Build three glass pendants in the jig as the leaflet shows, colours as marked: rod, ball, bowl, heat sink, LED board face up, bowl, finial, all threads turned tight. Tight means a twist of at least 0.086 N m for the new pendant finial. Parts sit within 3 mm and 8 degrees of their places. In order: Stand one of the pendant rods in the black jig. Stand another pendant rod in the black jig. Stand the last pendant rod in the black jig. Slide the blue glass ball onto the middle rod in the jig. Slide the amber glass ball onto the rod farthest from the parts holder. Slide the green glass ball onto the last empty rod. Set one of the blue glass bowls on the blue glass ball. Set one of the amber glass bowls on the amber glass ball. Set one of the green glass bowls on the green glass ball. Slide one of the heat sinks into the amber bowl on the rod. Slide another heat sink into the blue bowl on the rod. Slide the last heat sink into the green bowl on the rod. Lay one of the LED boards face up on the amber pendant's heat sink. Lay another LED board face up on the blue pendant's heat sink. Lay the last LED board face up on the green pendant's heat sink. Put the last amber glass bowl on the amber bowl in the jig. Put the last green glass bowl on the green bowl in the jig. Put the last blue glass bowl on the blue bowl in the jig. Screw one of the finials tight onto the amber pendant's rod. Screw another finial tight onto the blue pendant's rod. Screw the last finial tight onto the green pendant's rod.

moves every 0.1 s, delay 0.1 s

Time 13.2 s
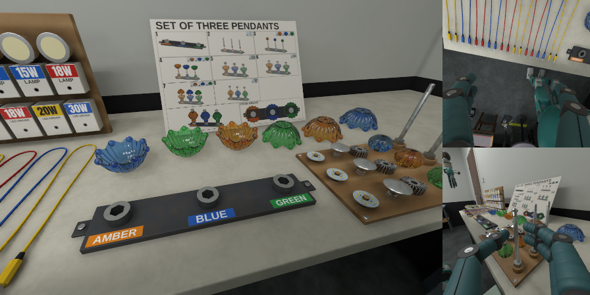C532 R616532311410500544544500590022t500480645i512519647m488519647e628519223 L393488254500600499593500537126t500575645i512426647m488426647e382423181 E482532

R490501504
R488501505
R490501504
R494500502
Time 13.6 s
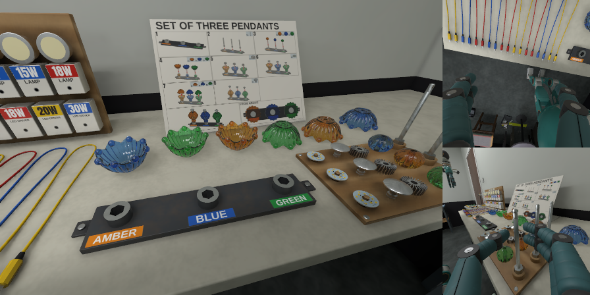C532 R612532313410500544544500590022t500480645i512519647m488519647e627520223 L393488254500600499593500537126t500575645i512426647m488426647e382423181 E482532

hold
R500500500
hold
Rt500503500i500496500m500496500
Rt500504500i500495500m500495500
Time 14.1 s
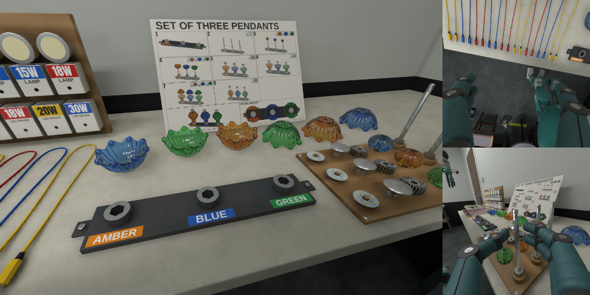C532 R611532313410500544544500590021t500480645i512519647m488519647e627521223 L393488254500600499593500537126t500575645i512426647m488426647e382423181 E482532

Rt500504500i500495500m500495500
Rt500504500i500495500m500495500
Rt500504500i500495500m500495500
Rt500504500i500495500m500495500
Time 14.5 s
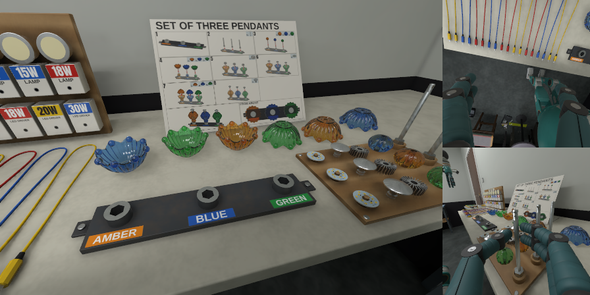C532 R611532313410500544544500590011t500485645i512513647m488513647e627521223 L393488254500600499593500537126t500575645i512426647m488426647e382423181 E482532

Rt500504500i500495500m500495500
Rt500502500i500495500m500495500
Ri500498499m500498499
Rt500506497i500496497m500496497
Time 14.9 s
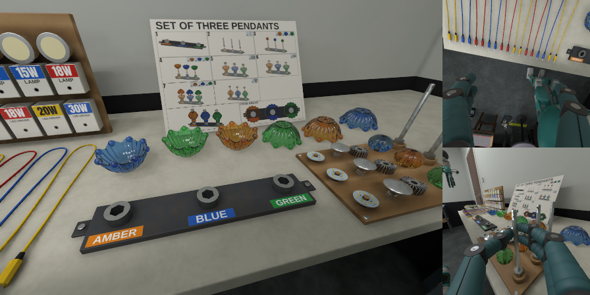C532 R611532313410500544544500590005t500487646i512509647m488510648e627521223 L393488254500600499593500537126t500575645i512426647m488426647e382423181 E482532

Rt500510495i500493496m500493496
Rt500511495m500492496
Rm500492497
Rt500509496i500492497
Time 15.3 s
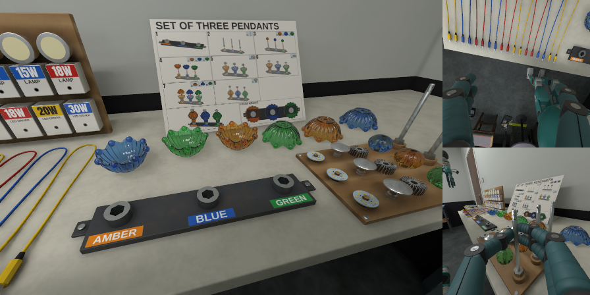C532 R611532313410500544544500590003t500489645i512509646m488509646e627521223 L393488254500600499593500537126t500575645i512426647m488426647e382423181 E482532

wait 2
R500493500
R500484500
R499473500
R494467499e507489488
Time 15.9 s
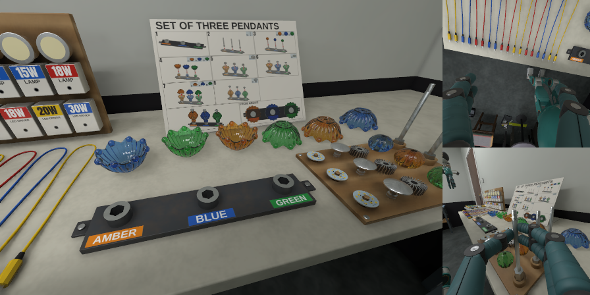C532 R611528313410500544544500590003t500489645i512509646m488509646e627520222 L393488254500600499593500537126t500575645i512426647m488426647e382423181 E482532

R477474497500501500500e502495482
R459485494e495503476
R448494492
R445498492
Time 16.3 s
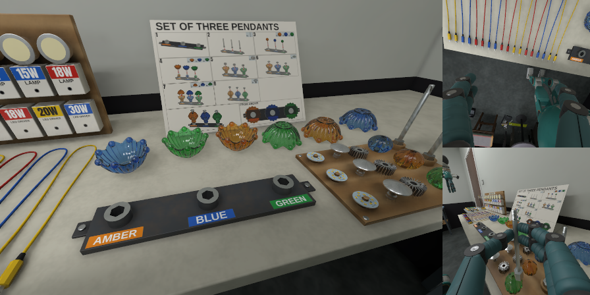C532 R599519311411501545545500589003t500489645i512509646m488509646e628518215 L393488254500600499593500537126t500575645i512426647m488426647e382423181 E482532

R445499493
R445500492501501500500
R445499492e489508487
R445499492e492506491
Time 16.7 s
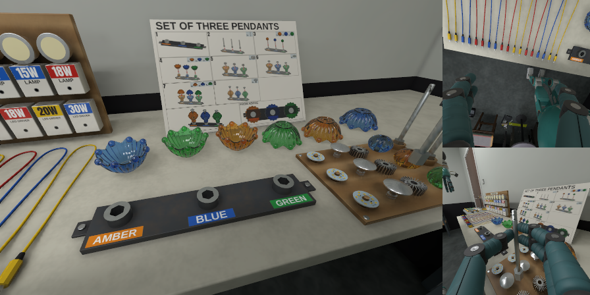C532 R575518308411500546546500589003t500489645i512509646m488509646e622523207 L393488254500600499593500537126t500575645i512426647m488426647e382423181 E482532

R445500492e493506495
R445500493
R445498496500501500500
R446499501
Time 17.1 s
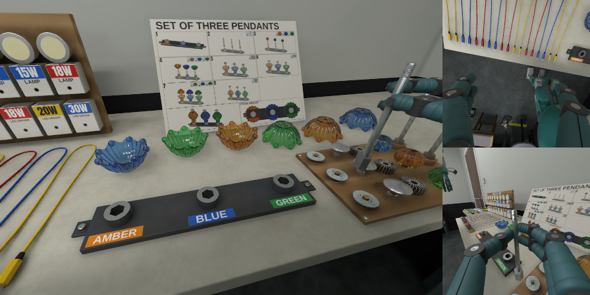C532 R551518306411500546546500589003t500489645i512509646m488509646e619526205 L393488254500600499593500537126t500575645i512426647m488426647e382423181 E482532

R446500508
R447500515
R447500515
R445501510
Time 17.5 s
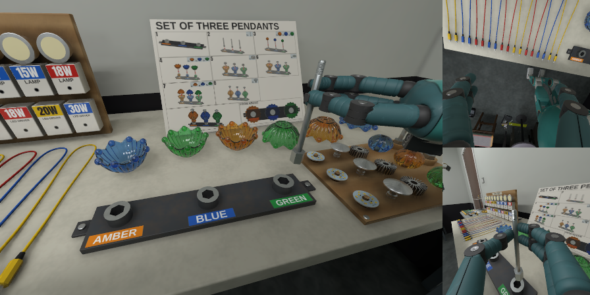C532 R527518310412500547547500588003t500489645i512509646m488509646e618529216 L393488254500600499593500537126t500575645i512426647m488426647e382423181 E482532

R447500503500500500500e480516534
R449499498500501500500e456532514
R448500496e440538502
R445500493e434535498
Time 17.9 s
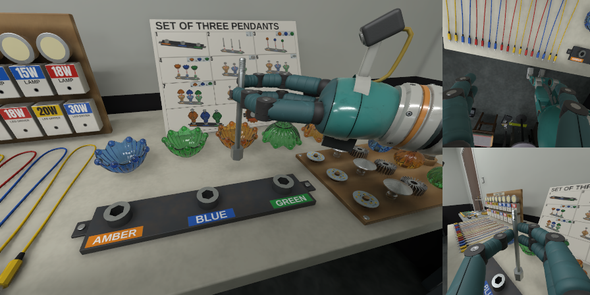C532 R504518310412500548548500588003t500489645i512509646m488509646e609537230 L393488254500600499593500537126t500575645i512426647m488426647e382423181 E482532

R446501490e434527493
R447501486e437520488
R449499481500501500500e441513482
R451500476
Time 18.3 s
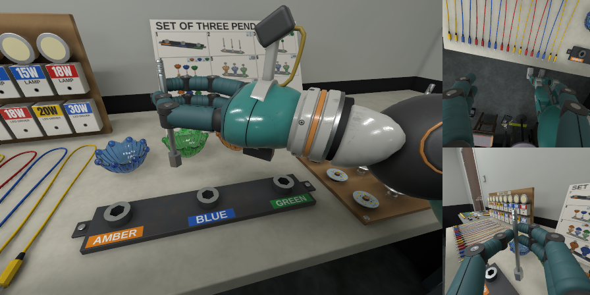C532 R481518305412500548548500588003t500489645i512509646m488509646e581549228 L393488254500600499593500537126t500575645i512426647m488426647e382423181 E482532

R461503473
R472508473
R484514481
R493517492
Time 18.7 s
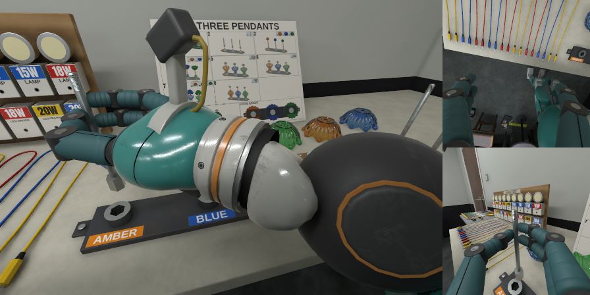C532 R465520294413500549549500587003t500489645i512509646m488509646e564550217 L393488254500600499593500537126t500575645i512426647m488426647e382423181 E482532

R498513499
hold
hold
hold
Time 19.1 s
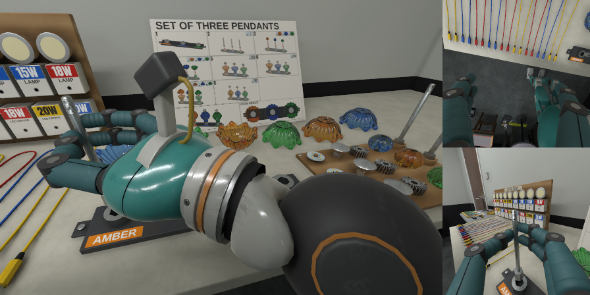C532 R464524294413500549549500587003t500489645i512509646m488509646e565550215 L393488254500600499593500537126t500575645i512426647m488426647e382423181 E482532

R500506500500503499500
R499512501500506499500
R499510500500505500500
R499506500
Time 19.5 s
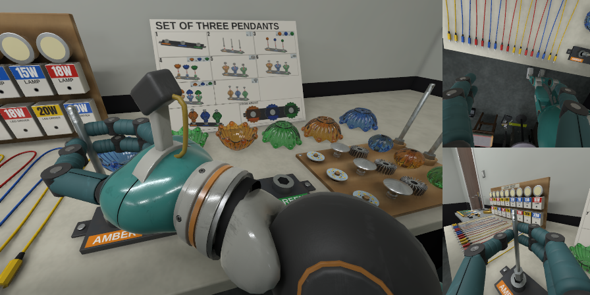C532 R464528294415501553553500585003t500489645i512509646m488509646e563549211 L393488254500600499593500537126t500575645i512426647m488426647e382423181 E482532

R500505500
R500506500
R500507500
R500508500
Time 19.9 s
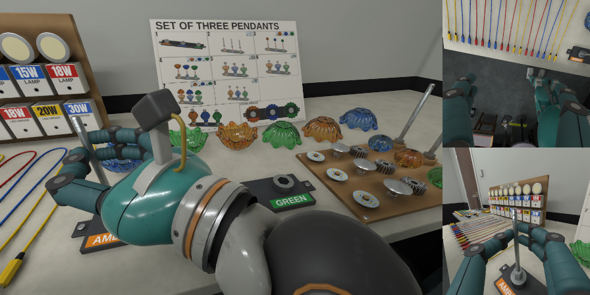C532 R464530294416500554554500584003t500489645i512509646m488509646e563549210 L393488254500600499593500537126t500575645i512426647m488426647e382423181 E482532

R500508500
R500506500
R500504500
hold
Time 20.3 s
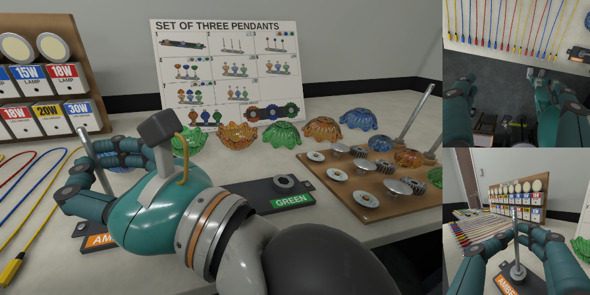C532 R464533294416500554554500584003t500489645i512509646m488509646e565549211 L393488254500600499593500537126t500575645i512426647m488426647e382423181 E482532

hold
Rt500505498i500496498m500496498
Rt500499500i500499500m500499500
Rt500498500i500502500m500502500
Rt500497500i500503500m500503500
Rt500497500i500504500m500504500
Rt500495500i500507500m500507500
hold
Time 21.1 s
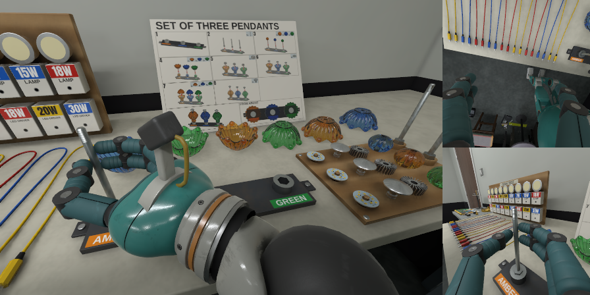C532 R464533294416501554554500584009t500485645i512512646m488512647e565549211 L393488254500600499593500537126t500575645i512426647m488426647e382423181 E482532

hold
hold
hold
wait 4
R509500494t500498501i500501500m500501500
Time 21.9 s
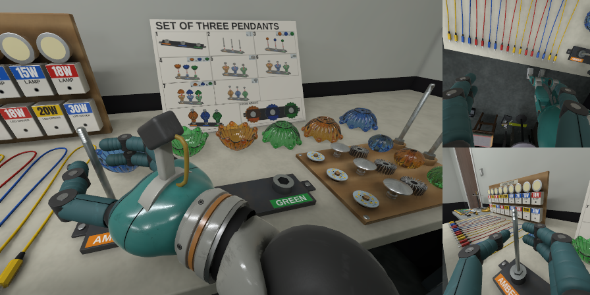C532 R464533294416501554554500584019t500481645i512518647m488518647e565549211 L393488254500600499593500537126t500575645i512426647m488426647e382423181 E482532

R520500490
R533500492
R542499498
R553500505500499500500
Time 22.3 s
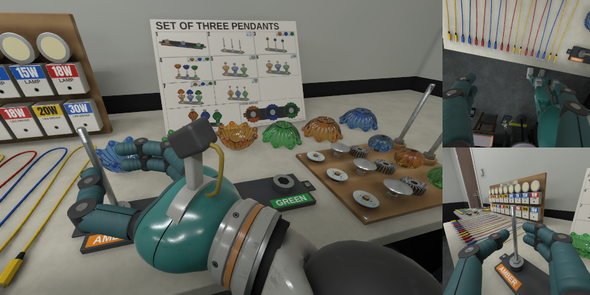C532 R472533291416501554554500584021t500480646i512519647m488519647e574548208 L393488254500600499593500537126t500575645i512426647m488426647e382423181 E482532

R560501511500498500500
R561500513
R560500512500499501500
R557500510
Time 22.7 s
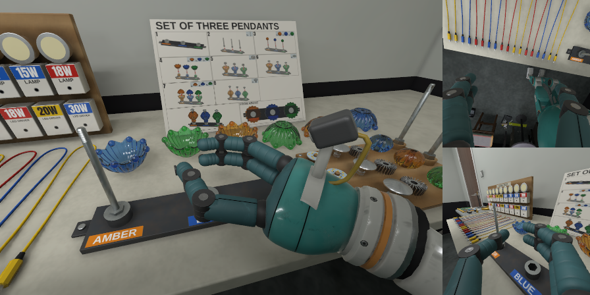C532 R496533294415501552552500585022t500480646i512519647m488519647e604539216 L393488254500600499593500537126t500575645i512426647m488426647e382423181 E482532

R553501510500499500500
R554501510e553428536
R559501511500499500500e541424530
R562500511
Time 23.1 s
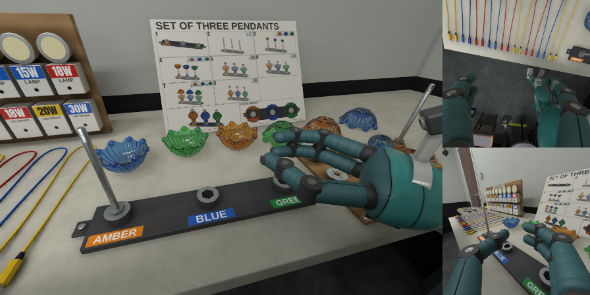C532 R521533299414501551551500586022t500480646i512519647m488519647e633511232 L393488254500600499593500537126t500575645i512426647m488426647e382423181 E482532

R564499512500499500500
R564501512500499500500
R564501512501499500500
R564501512501499500500
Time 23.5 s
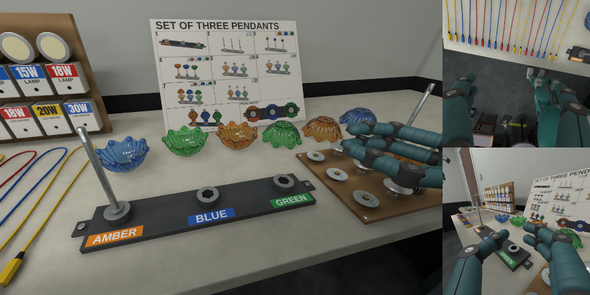C532 R548532304413501549549501587022t500480646i512519647m488519647e642481242 L393488254500600499593500537126t500575645i512426647m488426647e382423181 E482532

R564500512
R564501512500499501500
R564501512
R565501512501499500500
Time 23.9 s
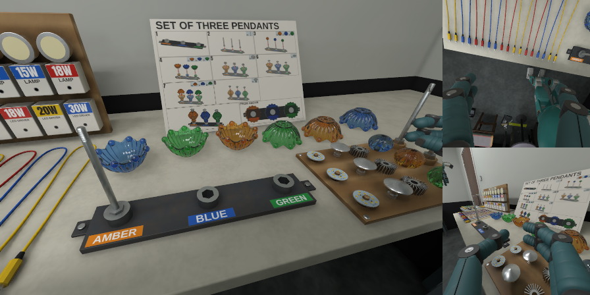C532 R575532309412501548548500588022t500480646i512519647m488519647e642468245 L393488254500600499593500537126t500575645i512426647m488426647e382423181 E482532

R564501512501499500500
R564502512
R563502512500499500500
R551502515
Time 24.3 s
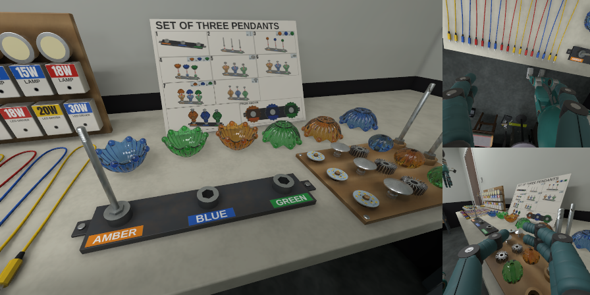C532 R603532314411500546546500589022t500480646i512519647m488519647e642471245 L393488254500600499593500537126t500575645i512426647m488426647e382423181 E482532

R528501522
R505502523500500500500
R489501518
R485501511
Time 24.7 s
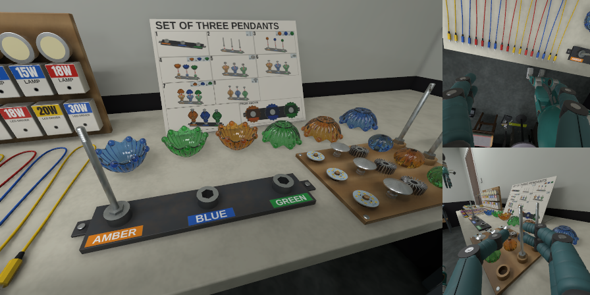C532 R617532322411500545545500589022t500480646i512519647m488519647e640481248 L393488254500600499593500537126t500575645i512426647m488426647e382423181 E482532

R491500505
hold
hold
R497501503
